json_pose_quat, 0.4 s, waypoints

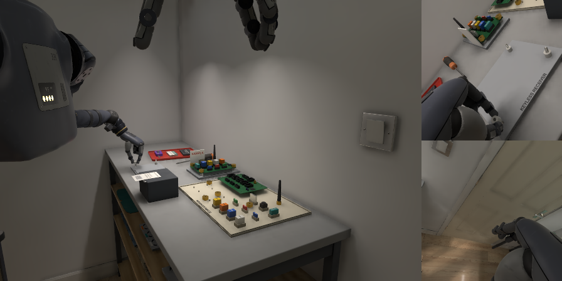R 400 -270 454, 0 0 -100, 100 0 0, 96, tips 15 -12 123, 21 106 124, 4 106 125, -13 107 122, -28 104 102. L 126 708 44, -1 0 -100, -100 1 1, 1, tips 16 -35 124, 16 -57 126, 7 -45 63, -10 -43 56, -22 -42 51. Base. Camera 390 -574 414, 6 97 -21, 100 -6 0
{"right": {"position": [0.400, -0.270, 0.454], "rotation": [0.000, -0.707, -0.707, 0.000], "gripper": 0.096, "thumb": [0.015, -0.012, 0.123], "index": [0.021, 0.106, 0.124], "middle": [0.004, 0.106, 0.125], "ring": [-0.013, 0.107, 0.122], "little": [-0.028, 0.104, 0.102]}, "left": {"position": [0.126, 0.708, 0.044], "rotation": [0.002, 0.705, -0.709, -0.004], "gripper": 0.001, "thumb": [0.016, -0.035, 0.124], "index": [0.016, -0.057, 0.126], "middle": [0.007, -0.045, 0.063], "ring": [-0.010, -0.043, 0.056], "little": [-0.022, -0.042, 0.051]}, "base": [0.000, 0.000, 0.000]}

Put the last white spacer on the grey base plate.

{"left": {"position": [0.126, 0.708, 0.033], "gripper": 0.000, "thumb": [0.017, -0.045, 0.121], "index": [0.017, -0.046, 0.122], "middle": [0.007, -0.045, 0.062], "ring": [-0.010, -0.042, 0.056], "little": [-0.022, -0.042, 0.052]}, "base": [0.000, 0.000, -0.001]}
